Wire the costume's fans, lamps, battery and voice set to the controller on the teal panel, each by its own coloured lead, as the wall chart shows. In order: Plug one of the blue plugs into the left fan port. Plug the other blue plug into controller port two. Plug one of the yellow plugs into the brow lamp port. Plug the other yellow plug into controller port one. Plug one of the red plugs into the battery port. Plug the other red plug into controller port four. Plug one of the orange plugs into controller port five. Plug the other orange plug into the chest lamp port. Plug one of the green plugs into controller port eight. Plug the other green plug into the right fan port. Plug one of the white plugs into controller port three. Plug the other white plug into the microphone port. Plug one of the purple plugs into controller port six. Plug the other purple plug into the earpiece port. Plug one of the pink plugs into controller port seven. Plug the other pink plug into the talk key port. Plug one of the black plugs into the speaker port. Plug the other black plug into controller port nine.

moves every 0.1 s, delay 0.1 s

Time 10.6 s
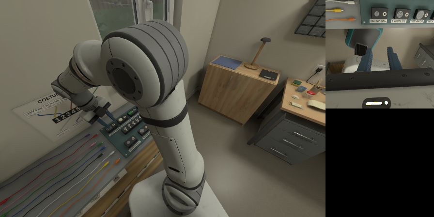C546 R436612336534594508541478588030e491520291

R476486497498478488500
R478481497498479488500
R478480498499479489500
R478481498499478489500
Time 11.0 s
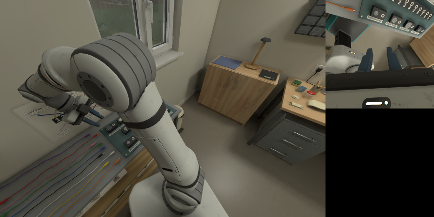C546 R426605335546587518508476597030e481524292

R476484497498478488500
R474489497498478487500
R472494497499478488500
R471498496499478488500
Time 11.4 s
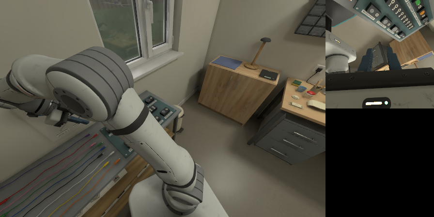C546 R415600333553579532472480594030e471529290

R470499496499478488500
R469500496498478488500
R469500496498478488500
R471500497499479489500
